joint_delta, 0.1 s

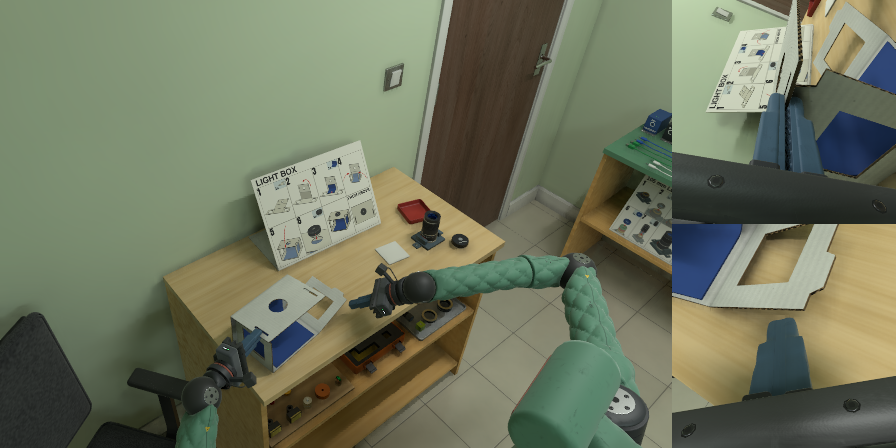R joints 78 50 -79 126 -130 49 41, 734 -38 53, 59 58 -56, 70 -71 1, 0. L joints 23 57 -11 120 -63 40 -124, 712 281 145, 45 -89 -4, -14 -3 -99, 2. Torso joints 452. Base. Camera -107 644 1285, 62 -44 -65, -55 -84 5

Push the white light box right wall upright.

R497503490475514477473503 L501501498499500501504498 B500500500
